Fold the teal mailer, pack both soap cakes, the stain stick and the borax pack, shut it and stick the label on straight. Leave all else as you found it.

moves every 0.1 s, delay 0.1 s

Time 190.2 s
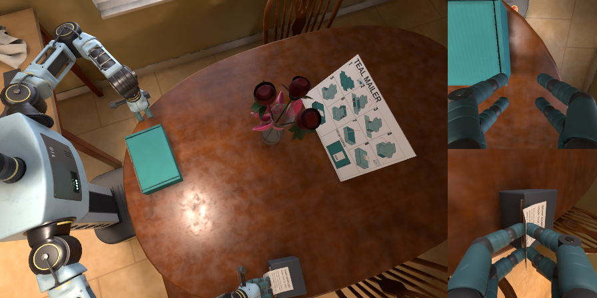C575 R538747191570571512570429511000t518498629i519509630m481510630r481499628e428687167 L424733349501600500464500593037t519526631i519474631m481473631r481526632e368694399

R490443499
R491443499
R494458499
R497477500
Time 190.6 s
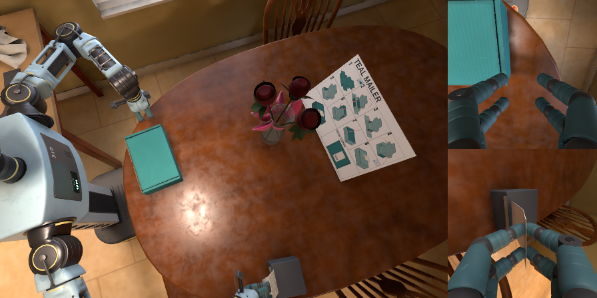C575 R535730190570571512570429511000t518498629i519509630m481509630r481498628e423684164 L424734349500600500464500593037t519526631i519474631m481473631r481526632e368694399

hold
hold
hold
hold
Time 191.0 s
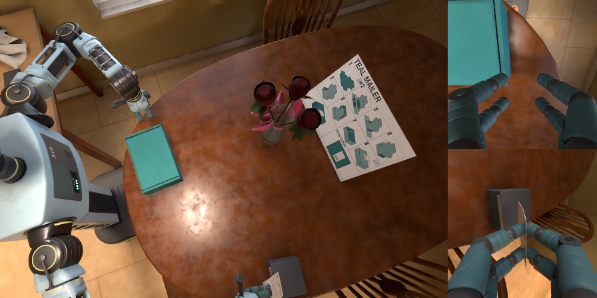C575 R535725190569571512570430511000t518498629i519509630m481509630r481498628e422684164 L425734349500600500464500593037t519526631i519474631m481473631r481526632e368694399

hold
hold
R499496500e501497501 L499497501e500495500
R499491500t500508496i500481490m500480489r500512494e501492501 L499492501e500489500
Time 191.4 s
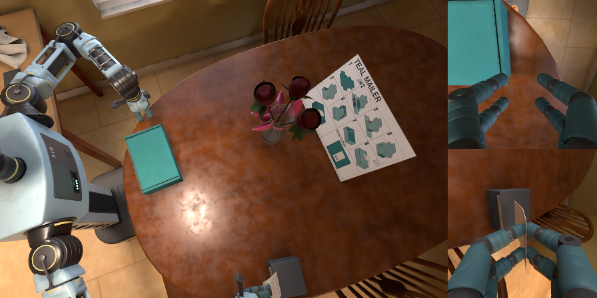C575 R535725190570571512570429511000t518498629i519509630m481509630r481498628e422684164 L424734349501600500464500593037t519526631i519474631m481473631r481526632e368694399

R499484500e501484501 L499484501e500483500
R498477501e501478500 L498477500e501477500
R498470501e501474500 L498471500e501474500
R498466501e501473501 L499467500e502471500
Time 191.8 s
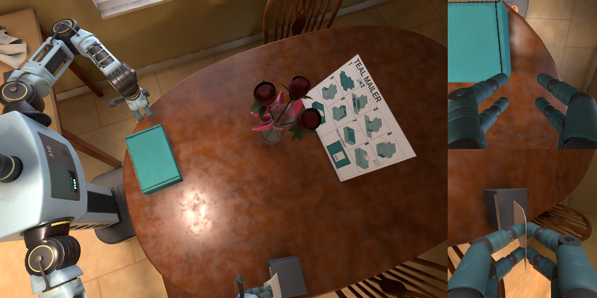C575 R535721190570571512570429511000t518498629i519509630m481509630r481498629e422680164 L425729349500600500464500593037t519526631i519474631m481473631r481526632e368690399

R499467500e501473501 L499469501e502472500
R499470500e501473501 L499471501e501473500
R499472500e501473501 L499473500e501474500
R499472501e501473501 L499472500e501473500
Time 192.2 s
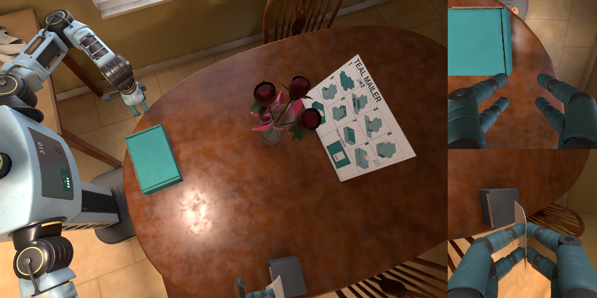C575 R535710190570571512570429511000t518498629i519509630m481509630r481498629e422671163 L424719349500600500464500593037t519526631i519474631m481473631r481526632e369680399

R499473501e501473501 L499474500e501474500
R499473501e501473501 L498474501e500473500
R498473501e501473501 L498473501e500473500
R498472500e501473500 L498472501e501473500
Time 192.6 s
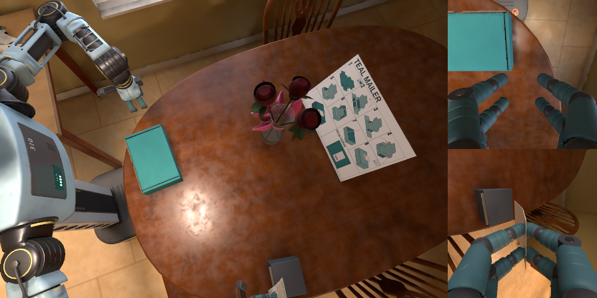C575 R535701190570571512570429511000t518498629i519509630m481509630r481498629e422662164 L425710349500600500464500593037t519526631i519474631m481473631r481526632e369671399

R498472500e501473500 L499473500e501474500
R499472500t500507497i500480489m500480488e501473501 L499474500e501474499
R499473501e501473501 L499474500e501473500
R499472501e501473501 L499473501e501473500
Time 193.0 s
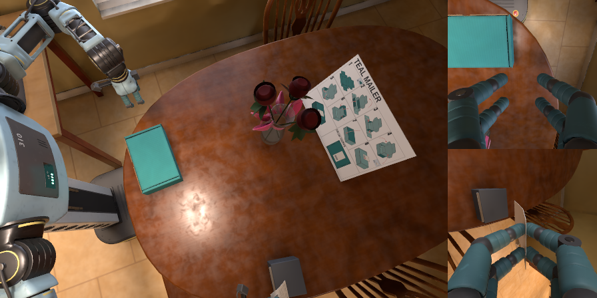C575 R535692190570571512570429511000t518498629i519509630m481509630r481498629e422653163 L424701349500600500464500593037t519526631i519474631m481473631r481526632e369662399

R498473501e501473501 L499473501e501473500
R498473501e501473500 L498474501e501474500
R498476500e501473501 L498477500e500475500
R499481500e501476501 L498482500e500478500
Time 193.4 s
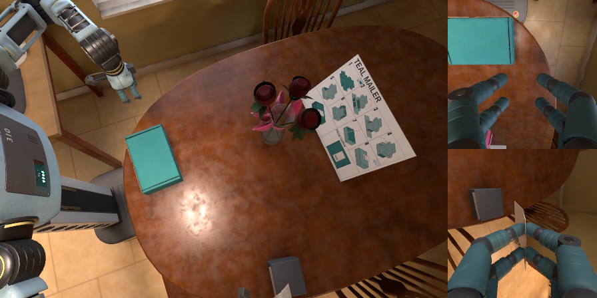C575 R535683190570571512570429511000t518497629i519508630m481509630r481498629e422644163 L425692349500600500464500593037t519526631i519474631m481473631r481526632e369653399

R499488500 L499489501
L499495501
hold
hold
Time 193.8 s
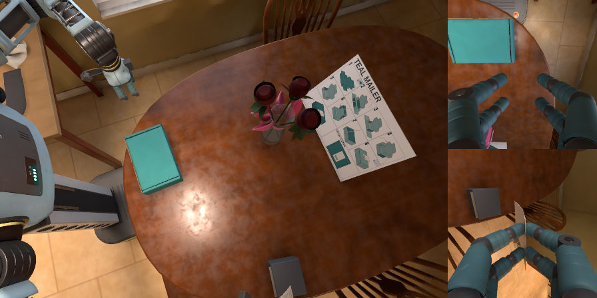C575 R535679190569571512570430511000t518497629i519508630m481509630r481498629e422638164 L425688349500600500464500593037t519526631i519474631m481473631r481526632e368648399

R481506519500499499500r500511494
R463514537500498498500
R448521551500497497500
R443522556501496497500
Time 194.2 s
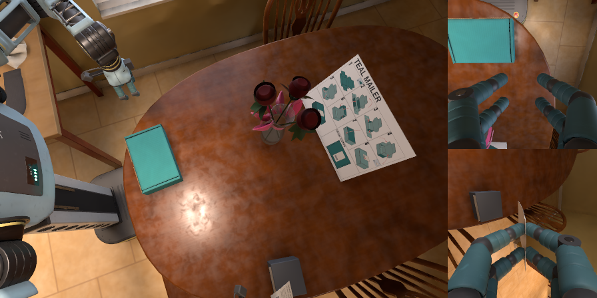C575 R531681194570570512569429512000t518497629i519508630m481508630r481497629e420638162 L425688349500600500464500593037t519526631i519474631m481473631r481526632e368648399

R443523557 L498499501
R443524557501496498500
R444525557501496498500
R444525558501496498500 L499501500500497500500
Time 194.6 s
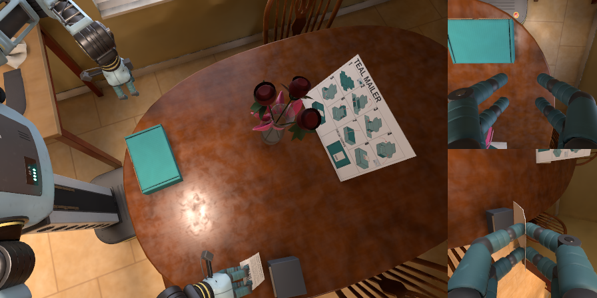C575 R513689213572568515567427514000t518497629i519508630m481508630r481497629e413638159 L424687349500600500464500593037t519526631i519474631m481473631r481526632e368648399

R448526558502496498500 L499507498500486500500
R454529558502496498500 L498515495500473500500
R461534559502496498500 L499522494500463500500
R465538562501496498500 L499525493500459500500
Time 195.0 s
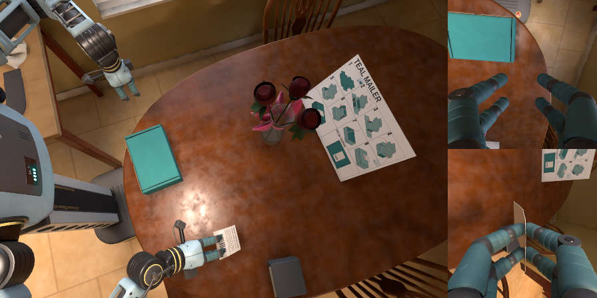C575 R496698232573566518564425516000t518497629i519508630m481508630r481497629e415639160 L424689349500600500452500588037t519526631i519474631m481473631r481526632e369649399

R461540565501497498500e559523537 L499525493500458500500
R454539567501497498500 L499525493500458500500
R444533566501497497500 L498524493500457500500
R436528564501496497500i500480488r500511495 L498524493500457499500
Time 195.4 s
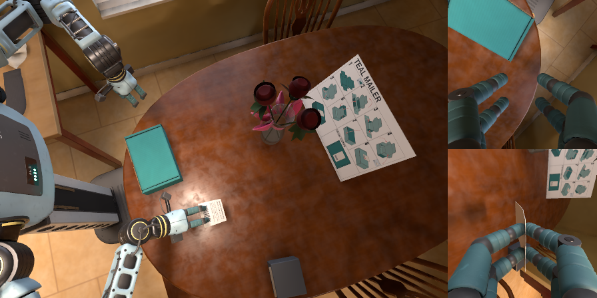C575 R483711253574564521561423518000t518497629i519508630m481508630r481497629e433646171 L425698346500600501417499556037t519526631i519474631m481473631r481526632e369653398

R430521559501496498500e537546567 L498524492500457499500
R427514554502496498500e526547569 L499524491499458499500
R427507546501497498500e516546568 L501524490499458499500
R430503541501497498500e505546567 L503524488499458499500
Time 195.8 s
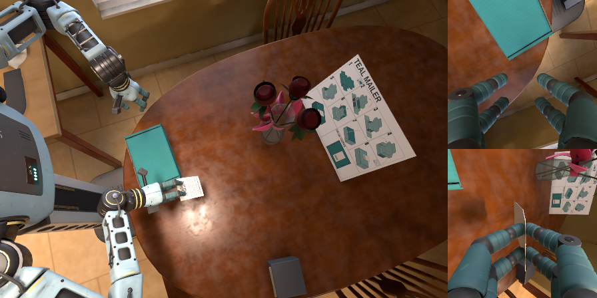C575 R462719273575561525558421519000t518497629i519508630m481508629r481497629e447661192 L425706344500600500401500510037t519526631i519474631m481473631r481526632e370657397

R435507543501497498500e495546569 L506524486499457499500
R440514548501497498500e485546572 L509524482499457499500
R443521552501497498500e476543572 L512524478499457498500
R447523552501497498500e470537566 L516524473499458497500
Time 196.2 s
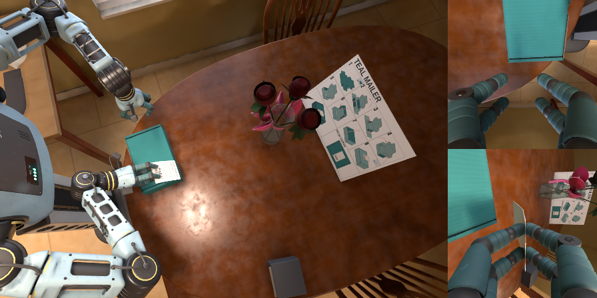C575 R440722288576559528555419521000t518497629i519508630m481508629r481497629e447676216 L427715339500600499408500462037t519526631i519474631m481473631r481526632e372663394

R461524537501497499500e474526545 L519523469498458496500
R479525520m500480488e483515522 L522523466498458496500
R491527505 L524523465498458495500
R495527498 L525523464499458495500e521521469
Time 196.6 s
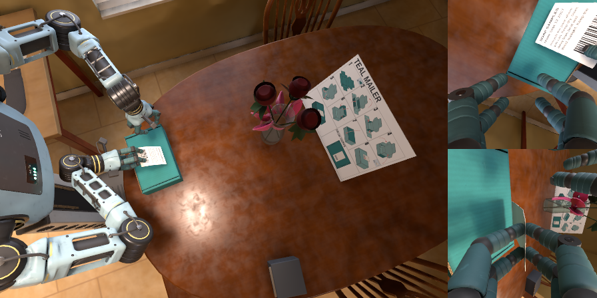C575 R426730302576557530553418521000t518497629i519508630m481508629r481497629e438687233 L433723330504600499436501423037t519526631i519474631m481473631r481526632e379670386

R493526496 L524523464498458495500e520521467
R490526495 L524522465498458495500e519520465
R489525495 L523523465498458495500e517521462
R489524495 L523521467498460496500e515519461
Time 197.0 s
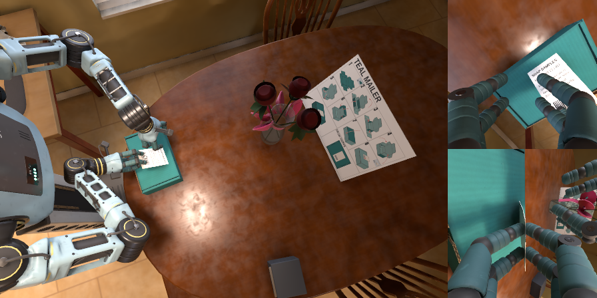C575 R424739301576557531553418521000t518497629i519508630m481508629r481497629e435690233 L441731319508600500480502402037t519526631i519474631m481473631r481526632e385678376

R492517496 L516515476499471497500e510513471
Rr500510496
L502502495
hold
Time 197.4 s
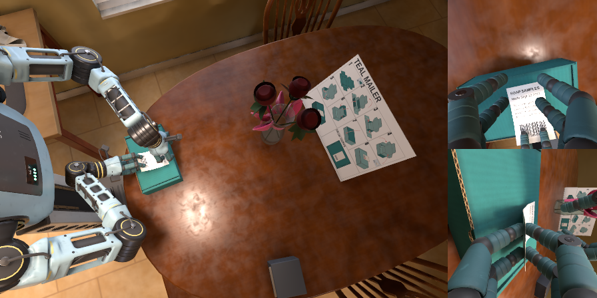C575 R421745300576557531553418521000t518497629i519508630m481508629r481497629e432692234 L447737310511599502517501401037t519526631i519474631m481473631r481526632e390683365

hold
hold
L495519498500500499500
L491536496
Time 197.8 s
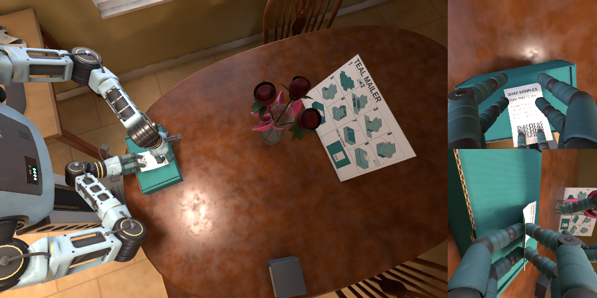C575 R421746300576557531553418521000t518497629i519508630m481508629r481496629e432692233 L447737310511599502518500402037t519526631i519474631m481473631r481526632e390683365

Rt500507497m500480488r500512495 L491539496
L494528497
L496518499
L498513500
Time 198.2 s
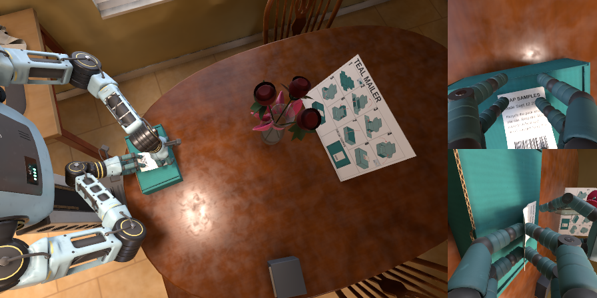C575 R421745300576557531553418521000t518497629i519508630m481508629r481496630e432692233 L445748309512599502518500402037t519526631i519474631m481473631r481526632e387686363

L498509500
hold
L499506500m500501500
hold
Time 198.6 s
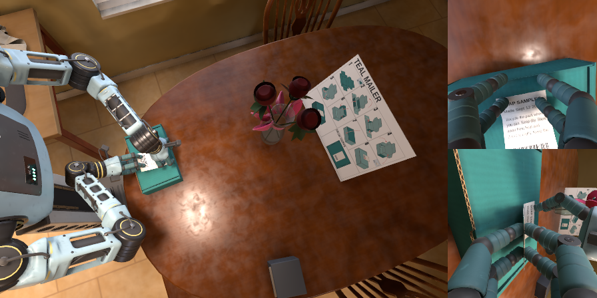C575 R421746300576557531553418521000t518497630i519508629m481508629r481496630e432692234 L445750309512599502518500402037t519526631i519474631m481473631r481526631e386687363

Lm500501501
L499506500500500499500
R501500500498500504500 L498506500
R502500500495500511500 L497507499500500500500m500502501
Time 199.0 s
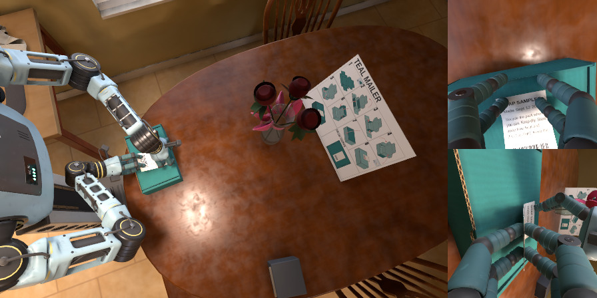C575 R421746300576558531553418522000t518497630i519508629m481508629r481496630e432692234 L445750309512599502518500402037t519526631i519474631m481473631r481526631e386687363

R504501501492500518500 L496507498
R506502502491500523500e515489488 L494508498499500501500
R507502502490500526500 L493508498499500502500
R507502502489500527500 L493509498r500501500
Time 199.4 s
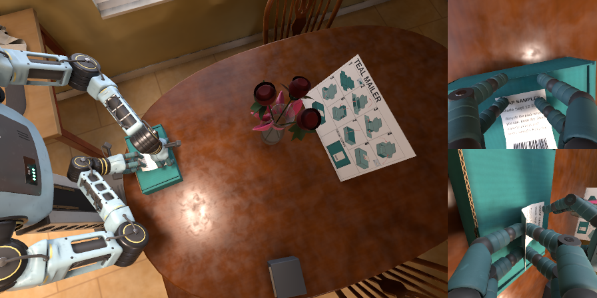C575 R421746301563574525568433528000t518497630i519508629m481508629r481496630e435690231 L445750309511599502518500402037t519526631i519474631m481473631r481525631e386687362

R506501502491500523500 L494509498
Lm500502502
R502500500498500507500 Lm500502502r500502501
hold
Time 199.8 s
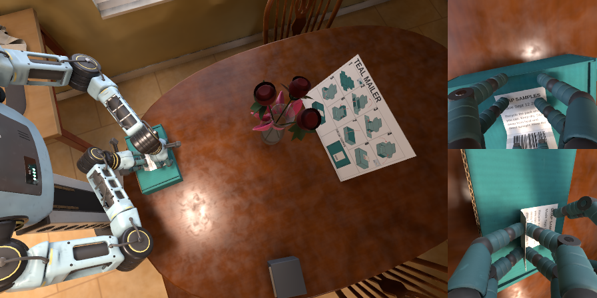C575 R423747301543588517582453534000t518496630i519507629m481508629r481496630e439687228 L444750308509600502517501401037t519526631i519474631m481474631r481525630e386687362

hold
Lm500502502
R500500499
Lr500503501
hold
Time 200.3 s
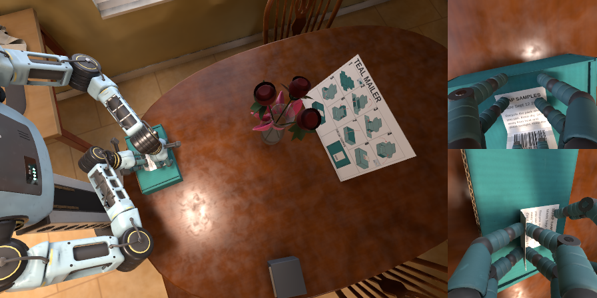C575 R423748301542589517583455534000t518496630i519507629m481508629r481496630e439687227 L444750308509600502517501401037t519526631i519474631m481474631r481525631e387687362

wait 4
Ri500482488m500481488 Lr500503501
Rt500507496i500483489m500483489r500511494
Rt500503498i500493495m500492495r500504497
Rt500498500i500502500m500502500r500498500 Lr500504501
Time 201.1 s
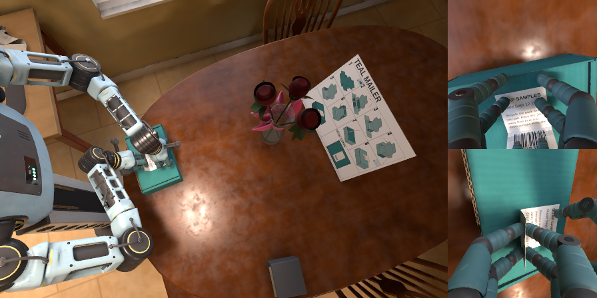C575 R423748301542589517582455534000t518496630i519507629m481508629r481496630e439687227 L444750308509600503517501401037t519526631i519474631m481474631r481525631e387687362

Rt500496500i500504500m500505500r500495500 Lm500501501
Rt500494501i500506501m500506501r500493501
R499500499t500489501i500509501m500509501r500488501 Lr500504502
Rt500488501i500505501m500505501r500488501
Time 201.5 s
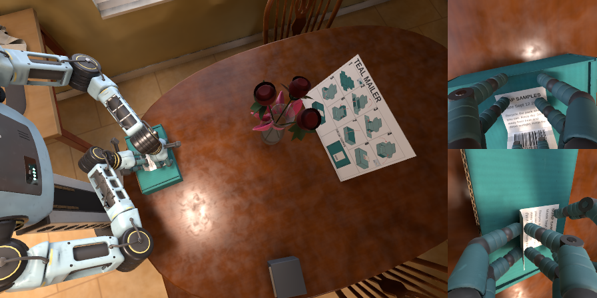C575 R423748301542589517582454534002t518492630i519511629m481511629r481493629e439687227 L444750308509600502517501401037t519526631i519474631m481474631r481525631e387687362

Rt500490501i500503501m500503501r500489501 L496509499499499500500
Rt500494501i500501501r500492501
R499499499t500503499i500498499m500498499r500504499 Lr500505501
R498498499t500513496i500487495m500487495r500517494 Lr500505501
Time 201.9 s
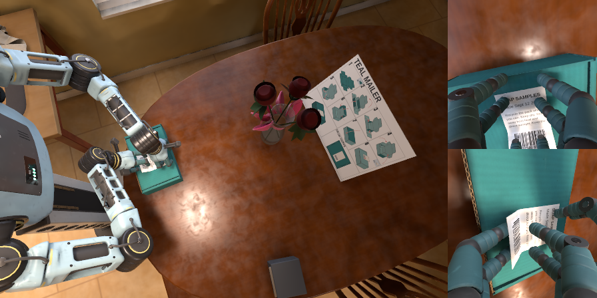C575 R423748301542589517582454534020t518480631i519516630m481516630r481481631e439687227 L444750308509600502517500401037t519526631i519474631m481474631r481525631e387687362

R497498498t500521492i500476488m500475488r500530487 Lr500505501
R495498498t500521490i500473485m500472485r500530484
R494497497t500510495i500487493m500487493r500517491
R493497497t500506498i500494498m500492497r500511495
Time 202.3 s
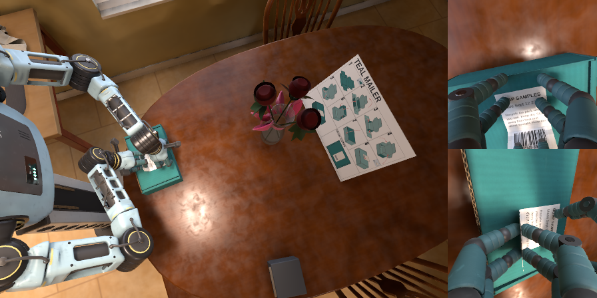C575 R422748301542589517582454534000t519492628i519504626m481505626r481493628e438687227 L443750308508600502517500402037t519526631i519474631m481475631r481526631e386687362

R492497497t500502500i500499500m500497499r500506498
R492497497t500500501i500502502m500500501r500502500 Lm500500501
R491497497t500498501i500503502m500502501r500500501
R491497497t500498501i500505502m500503501r500498500 Lm500499501
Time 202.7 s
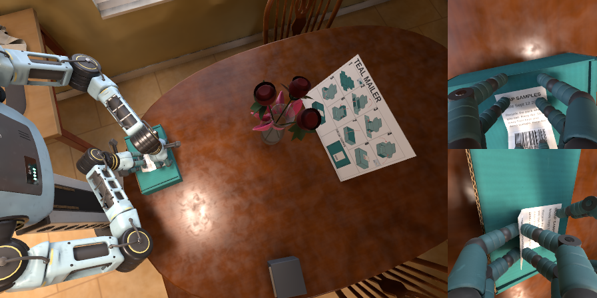C575 R421748300542589517582454533000t519492629i519505627m481506627r481493629e438688227 L443750308508600502517500402037t519526631i519474631m481475631r481526631e386687362

R490497496t500498501i500506502m500505502r500498500
R489496496t500498500i500505502m500506502r500498500 L499508500m500499502
R488496496t500498500i500504502r500498500
R486496495t500498500i500503501m500504501 Lm500498502
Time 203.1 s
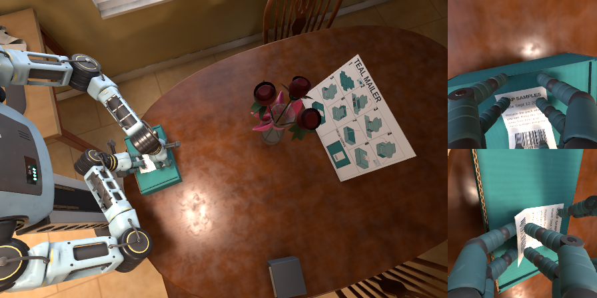C575 R419748299543589517582454533006t518489631i519511629m481510629r481490630e437688227 L443750308507600501517500402037t519526631i519474631m481475631r481527631e386687362

R484496495i500503501 Lm500497502
R484497495m500502501r500499500 Lr500501502
R486497495 Lm500494502
Rr500499500 Lm500493502r500500501
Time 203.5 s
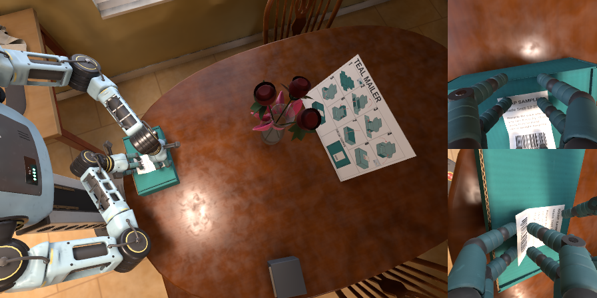C575 R416748298543589517582454533010t518488631i519514630m481513630r481488631e436689227 L443750307507600501518500402037t519526631i519474631m481478631r481529631e386687362

Ri500501500m500501500 Lm500492502r500499501
Rr500498499 Lm500492502
Lm500491502r500498501
Rt500497501i500501501m500501501r500495500 Lm500490502
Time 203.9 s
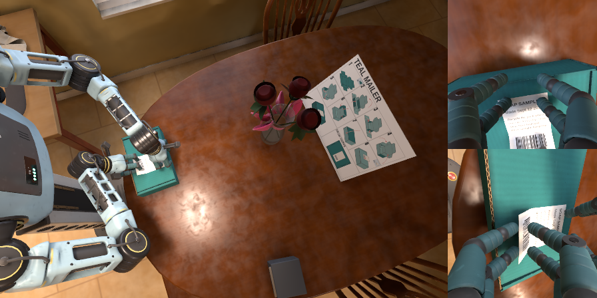C575 R415748297543589517582454533011t518487631i519515631m481515630r481489631e436690227 L443750307507600500517499402037t519526631i519474631m481477631r481528632e386687362

Rm500501501r500494500 Lr500498501
R497499500t500497500r500496500 Lm500490502r500498500
R497500500r500499500 Lm500490502r500498500
R496500499 Lm500489502r500498500
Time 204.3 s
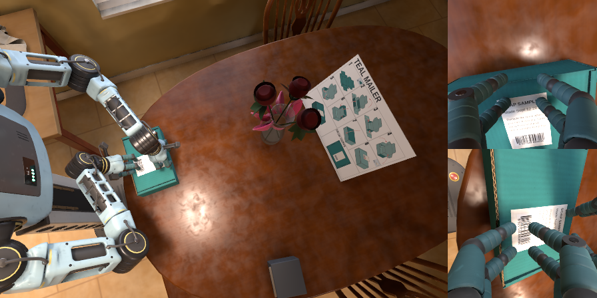C575 R414747297542589517582454533015t518485631i519516631m481516631r481484631e436690227 L443750307508600500518499402037t519526631i519474631m481476631r481527632e386687362

R496500499
R495501499 Lr500497501
R496501499 Lm500488503
hold
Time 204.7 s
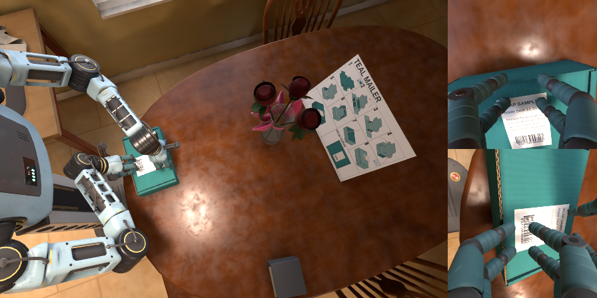C575 R412747296542589517582454534016t518484631i519516632m481516631r481484631e435690227 L443750307508600501518499402037t519526631i519474631m481476631r481527631e386687362

R499500500 Lr500497500
Lm500487502
hold
hold
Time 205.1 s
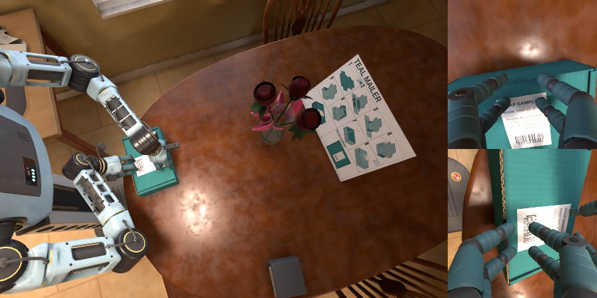C575 R411747296542589517582454534016t518484631i519516632m481516631r481484631e435691227 L443750307508600501518499402037t519526631i519474631m481475631r481526631e386687362

hold
Lm500486503
R500501502 Lr500497500
R501501502
hold
Lm500485503
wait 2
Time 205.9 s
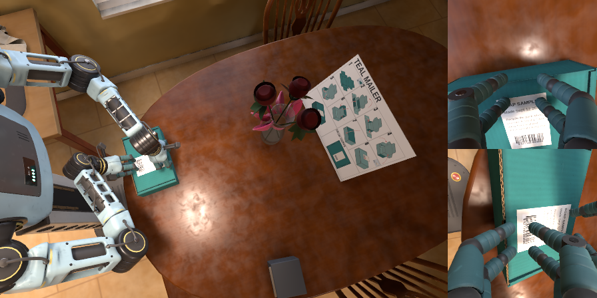C575 R412747296542589517582454534016t518484631i519516632m481516631r481484631e435691227 L443750307508600501518500402037t519526631i519474631m481475631r481526631e386687362

R480501493502501494500e491507508 L499499505m500484502
R463503487504503487500e478515514 L499491504
R459513486508503480500 L497490500500502496500r500497500
R470524490510503475500e461522513 L494491494500503495500m500497500r500501500
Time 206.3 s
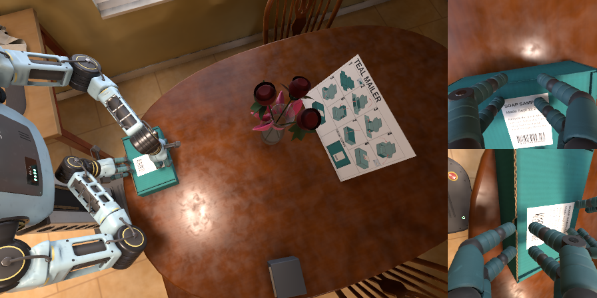C575 R406748294550585519579447531016t518484631i519516632m481516631r481484631e432693229 L443749308508600502518500402037t519526631i519474631m481464633r481524631e386687362

R484537494511501473500e457523505 L493499493500503496500m500509499r500502500
R495542497510500473500e455522499 L496504495m500512498
R503535500507499481500e466515495 L499508498500501499500
R507523501e480508494 L500509500m500506499
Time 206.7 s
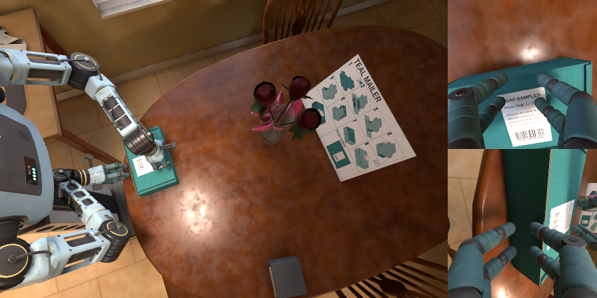C575 R401759292573563526559423522016t518484631i519516632m481516631r481484631e418700232 L442748306512599501515499401037t519526631i519474631m481470632r481525631e385688363

R506511502 L500510500
L498509500
L491509497
L483509494
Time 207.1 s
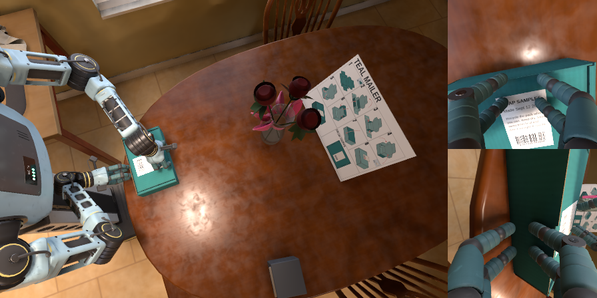C575 R402763293576559528555419521016t518484631i519516632m481516631r481484631e413702230 L442750306513599502515500401037t519526631i519474631m481473631r481526631e385688363

L476509491m500502501r500501500
L471509489r500502501
L469509489
L470509489
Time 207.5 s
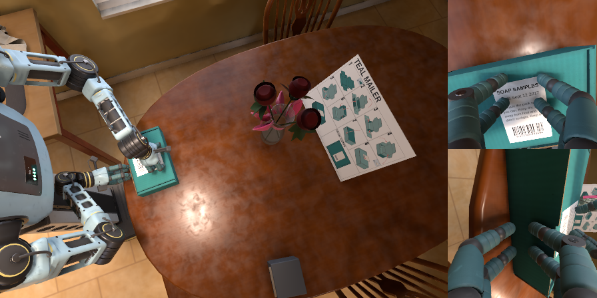C575 R403763293576559528555419521016t518484631i519515631m481516631r481484631e413702230 L435750304512599502514500401037t519526631i519474631m481475630r481524630e383689363

L470509490m500500502r500504502
L470509490e479513497
L470509490r500505502e475517494
L472508490m500498503e473517492
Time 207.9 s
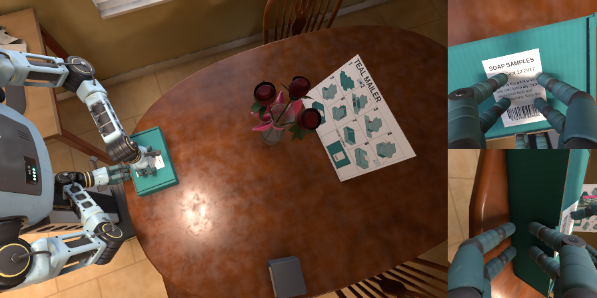C575 R403763293576559528555419521016t518484631i519515631m481516631r481484631e413702230 L427750300512599502514500401037t519526631i519474631m481476630r481524631e378692363

Ri500501500 L480498494m500497502e481511495
L491489500r500505501e492504500
L513484517501500499500m500496502e502495509
L533484534502500500500m500498500r500500499e510488515
